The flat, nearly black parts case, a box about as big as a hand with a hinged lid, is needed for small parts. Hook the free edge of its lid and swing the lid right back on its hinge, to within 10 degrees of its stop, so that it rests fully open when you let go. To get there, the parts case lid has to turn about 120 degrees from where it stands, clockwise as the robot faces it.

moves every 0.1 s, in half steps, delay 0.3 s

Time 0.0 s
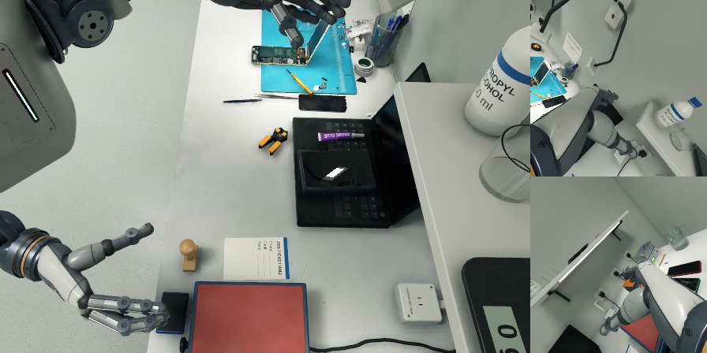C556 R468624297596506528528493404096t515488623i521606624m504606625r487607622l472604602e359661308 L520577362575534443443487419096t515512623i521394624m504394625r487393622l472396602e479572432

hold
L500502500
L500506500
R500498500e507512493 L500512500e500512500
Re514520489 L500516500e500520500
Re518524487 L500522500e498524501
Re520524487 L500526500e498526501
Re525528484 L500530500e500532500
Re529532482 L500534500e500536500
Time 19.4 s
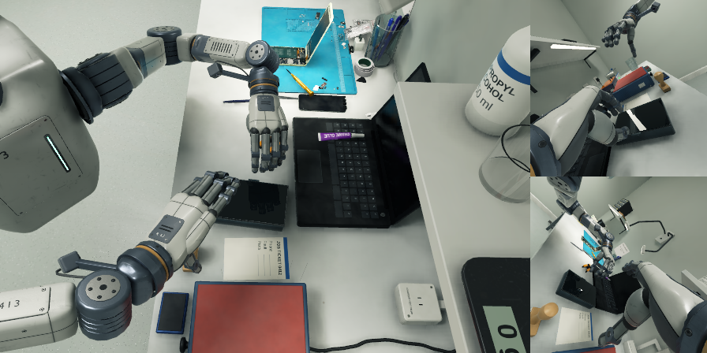C556 R484642325545582536523450584096t515475615i521618616m504619618r487619614l472616593e397602271 L502670374496585447487552584030t515476625i521430626m504430625r487430622l473427609e447658450

R509506530471482495500 L506518517469498522500
R508504528472482494500 L505528511467500519500
R509506530471480495500 L505538508469504515500
R509508530471480495500 L502526503481504507500
R509508530472480494500
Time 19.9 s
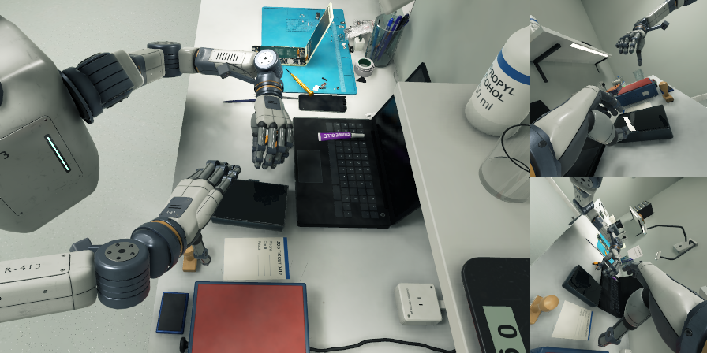C556 R486643330544586525510468594096t515475615i521618616m504619618r487619614l472616593e403597279 L503672378484570430477566572030t515476625i521430626m504430625r487430622l473427609e446666446

R507508529472480494500
R508508531471482495500e523492540
R508510535472484494500e524500534
R511514543478486495500e526506533
R511526559486490497500e531518530
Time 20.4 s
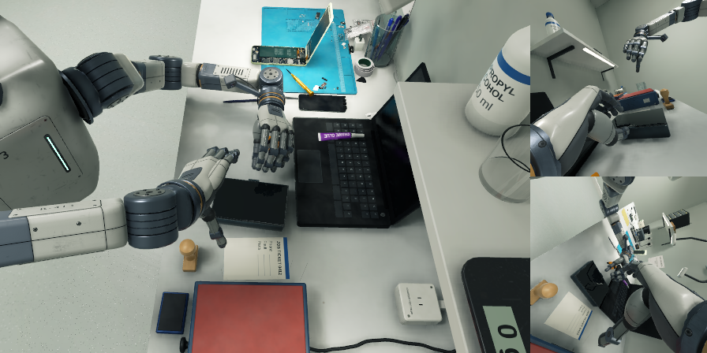C556 R488645338545589509491494599096t515475615i521618616m504619618r487619614l472616593e410592291 L503677378479557421473575561030t515476625i521430626m504430625r487430622l473427609e446671442

R512540571e537534524
R509558567e536546513
R508572554e535558504
R504584536e529564493
R500584519e523566488
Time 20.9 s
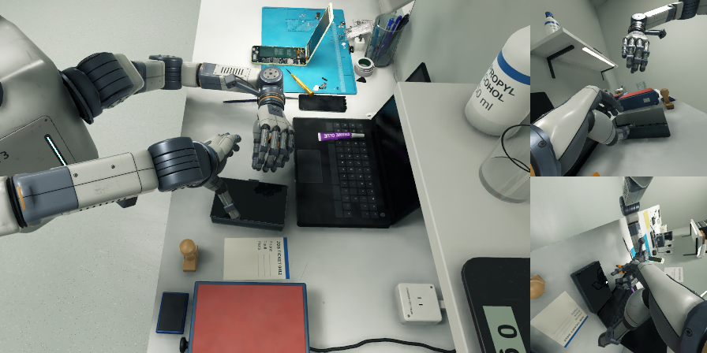C556 R491652351548588499481512597096t515475615i521618616m504619618r487619614l472616593e418596299 L503677378479558421473574561030t515476625i521430626m504430625r487430622l473427609e446671442

R498554508e512544490
Re505516497
L500500500
hold
R502506499
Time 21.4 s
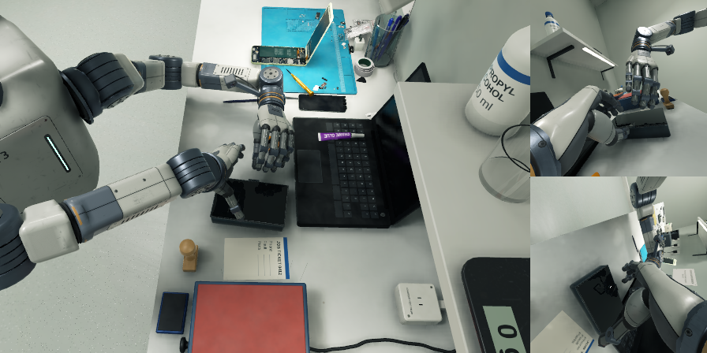C556 R492671360548588499481511598096t515475615i521618616m504619618r487619614l472616593e425611298 L503677378479558421473574561030t515476625i521430626m504430625r487430622l473427609e446671442

R504530502e506524498
R506556506e512552497
R506556506e512558497
R504542502e507546496
R501530502500498500500e503532498 L500500500
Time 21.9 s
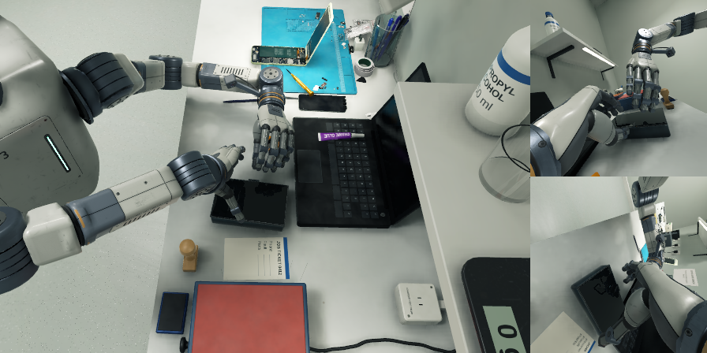C556 R492672360548588499481511598096t515475615i521618616m504619618r487619614l472616593e426613298 L503677378479558421473574561030t515476625i521430626m504430625r487430622l473427609e446671442

R501522502e502524499
R501510502
hold
R500500500
hold
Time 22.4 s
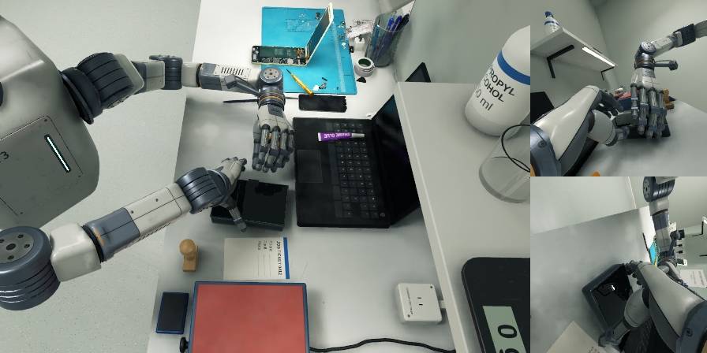C556 R494684361548588500480511597096t515475615i521618616m504619618r487619614l472616593e428624298 L503677378479558421473574561030t515476625i521430626m504430625r487430622l473427609e446671442

Rt500502502i500496503m500494504r500496503l500495504
Rt500505503
Ri500499500m500494503r500495503l500495504
Ri500502498m500493503r500495503l500495504
Rt500502501m500494503r500495503l500495504
Rt500502501m500495503r500496503l500496503
Rt500502501i500502499m500495501r500495503l500494504
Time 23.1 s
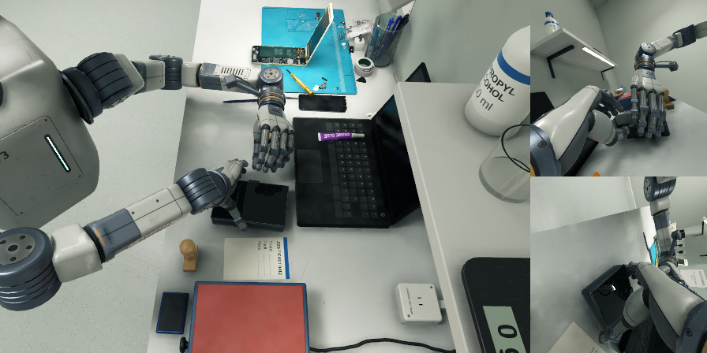C556 R494685361547588500480511597096t515479618i521615618m504613622r487615617l472611597e428625298 L503677378479558421473574561030t515476625i521430626m504430625r487430622l473427609e446671442

Rt500504502m500495500r500495502
Rt500504502m500495500r500494501
Rt500503502m500494500r500495500l500496502
Rt500503502m500494500r500495500
Rt500502501m500499500r500502500l500503499
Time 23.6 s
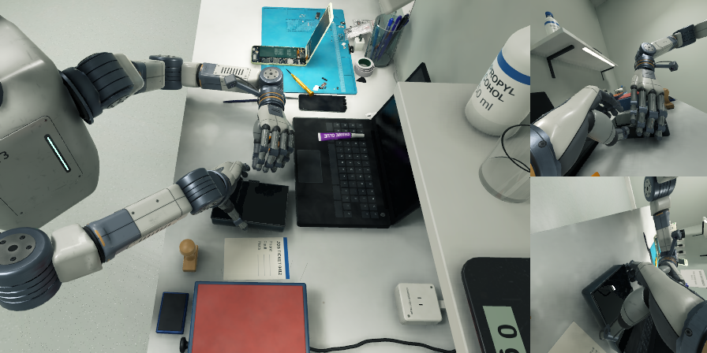C556 R494685361548588500480511597096t515483620i521619616m504604625r488607622l472603603e428625298 L503677378479558421473574561030t515476625i521430626m504430625r487430622l473427609e446671442

Rt501514503i500494503m500497501
Rt501528504i500488505m500493501
Rt501536503i500484506m500488501
Rt501532502m500484500
Rt501537504i500481507m500477499r500494500l500497502
